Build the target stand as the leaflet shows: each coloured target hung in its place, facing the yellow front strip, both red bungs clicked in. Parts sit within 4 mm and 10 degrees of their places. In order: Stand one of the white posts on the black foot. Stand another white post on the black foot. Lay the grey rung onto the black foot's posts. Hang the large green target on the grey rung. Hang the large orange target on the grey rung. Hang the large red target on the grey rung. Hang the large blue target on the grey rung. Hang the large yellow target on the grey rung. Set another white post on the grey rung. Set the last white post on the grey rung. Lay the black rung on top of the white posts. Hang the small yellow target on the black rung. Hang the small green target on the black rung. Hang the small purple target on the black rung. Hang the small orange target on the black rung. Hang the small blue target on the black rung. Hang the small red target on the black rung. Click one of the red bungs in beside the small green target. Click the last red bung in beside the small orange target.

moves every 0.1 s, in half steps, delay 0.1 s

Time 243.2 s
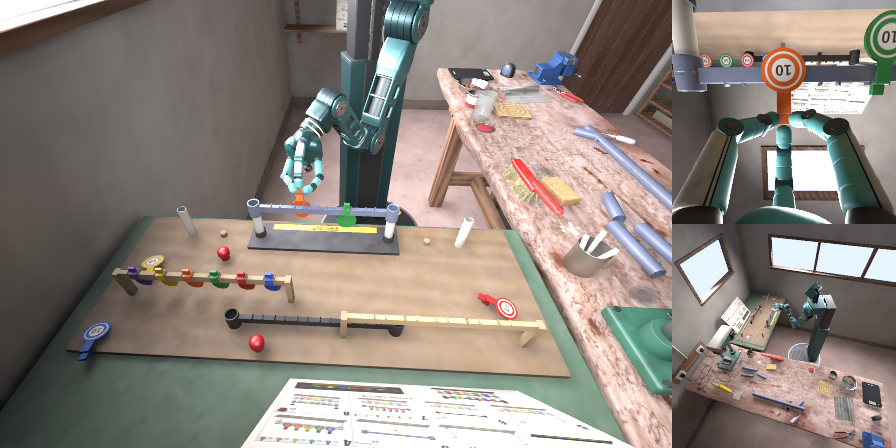C545 R481604390495531405585452479008t500486652i513508652m494503647e530623479

R500502500
Rt500508496i490494495m501499500
hold
hold
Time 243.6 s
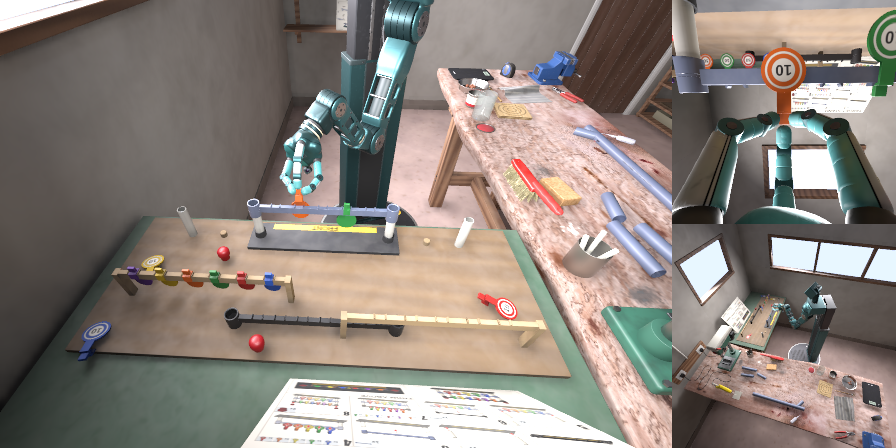C545 R481604390494530405585451479008t500486652i513508652m494504647e530623480

R498504498511500498500
R499508494521498499500
R499510487521498499500
R499512485519498498500t500507497i491494495m499501500
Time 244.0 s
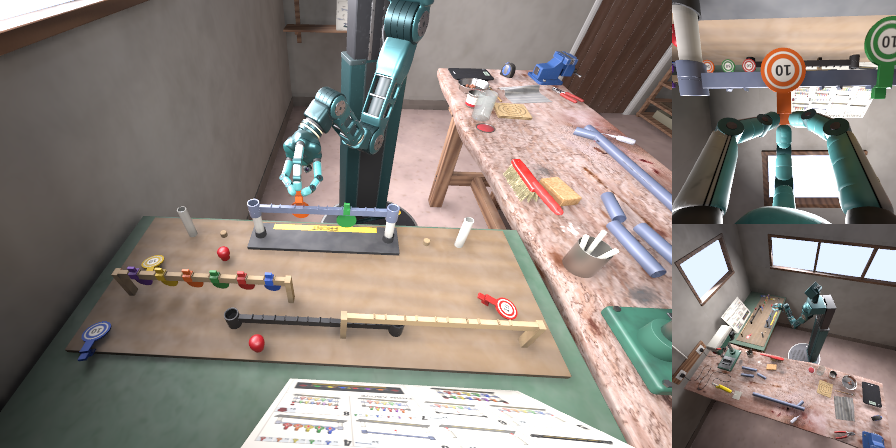C545 R481606390495537407585452476007t500486652i513508652m495503647e528621477

R500514490
R499518494504500499500
R500520498
R502516502
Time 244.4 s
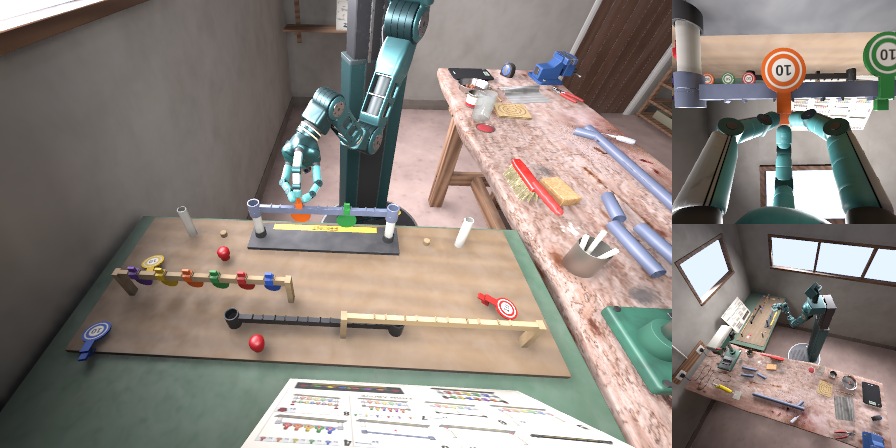C545 R481609387496545411584454473008t500486652i513508652m494503647e527619473

hold
R500502500
Rt500508496i490494495m501500500
hold
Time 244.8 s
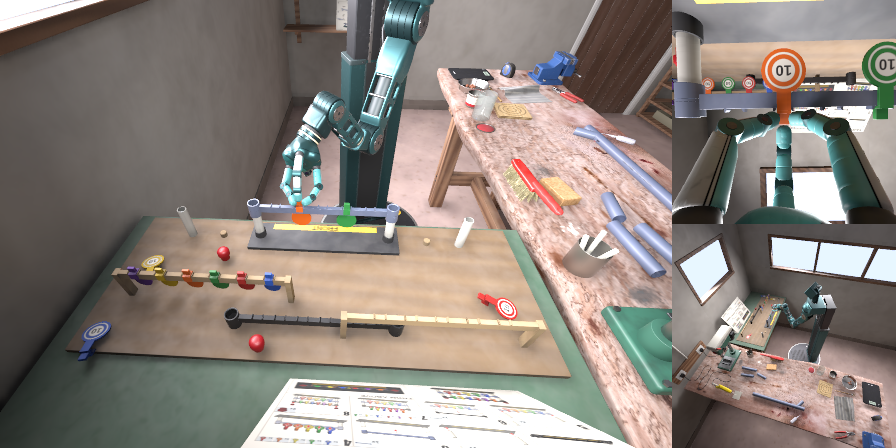C545 R481611388496545411584454473008t500486652i513508652m494504647e528620474

Rt500506497i492495496
R500500500t500502499i497498499
R500502500t500499500i501500500m499501500
Rt500499500i501501500m498501500
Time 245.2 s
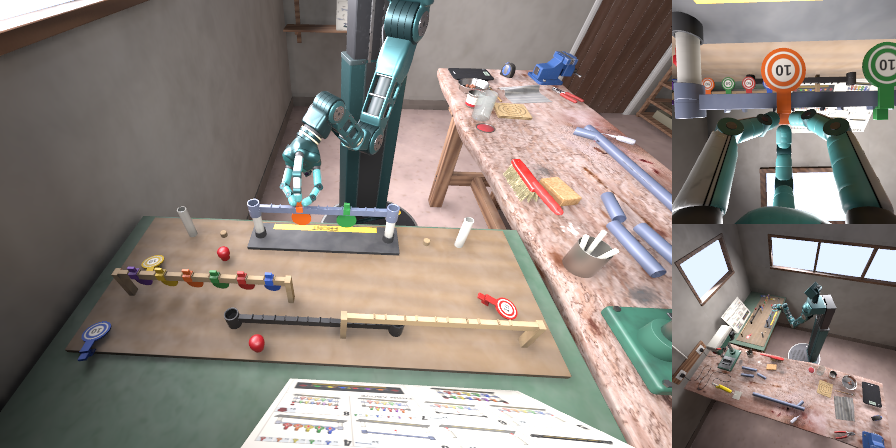C545 R481611388496545411584454473008t500485652i513508652m494503647e528620474

R500496502t500498500i502501500m497502501
R500480500t500498500
R502458498500498500500t500493500i505503500m493504502
R510438492503492503500m492505503
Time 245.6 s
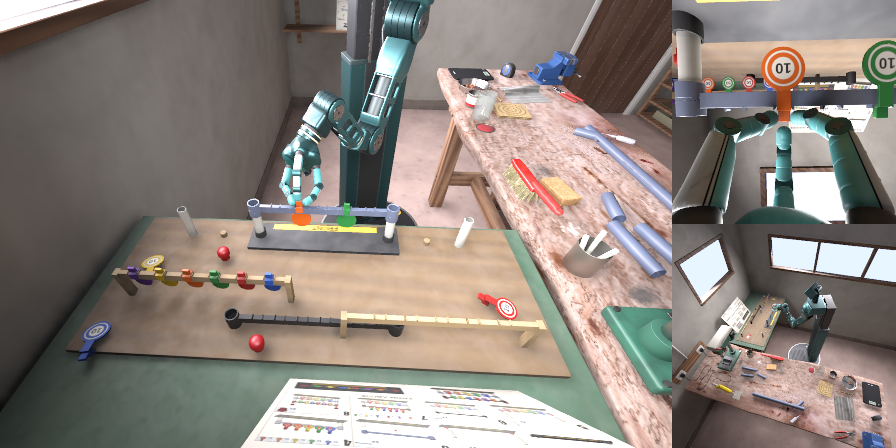C545 R481610388496545411584454473013t500483652i516509653m492505648e527619474

R524424485507484504500m491505503
R550422470513470505500m493504503
R573430457517458506500m495503502
R592456447519450508500
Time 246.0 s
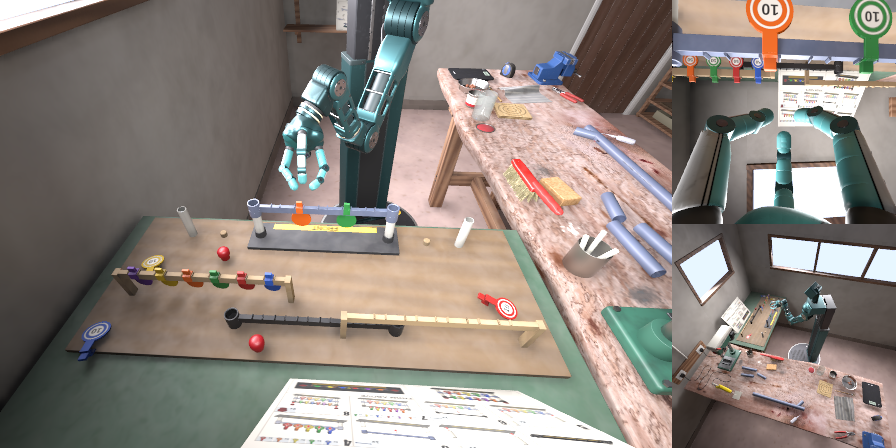C545 R487595384506550414588457481028t500477652i520512653m483510651e522611463

R602484439519448508500
R608510439515452507500
R608528441511456507500
R607540445507460506500
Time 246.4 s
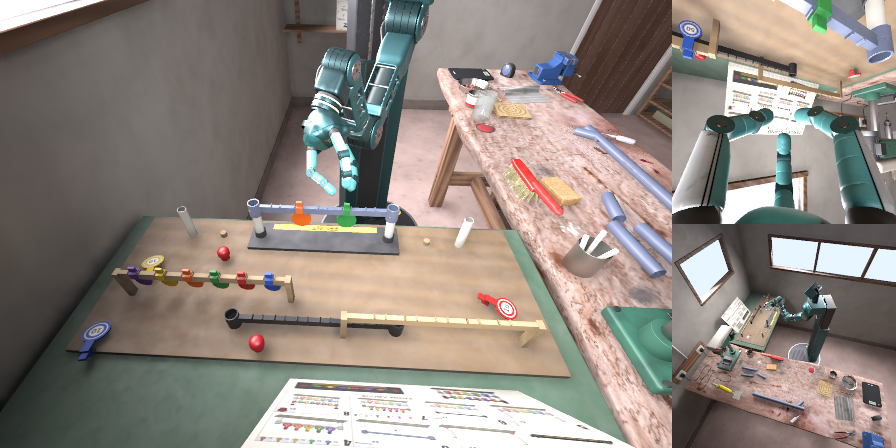C545 R509591372532562428593463510030t500477652i520512653m480511652e524601451

R607548447507464504500
R604556450505468503500
R601560453503472503500
R600564457504474501500
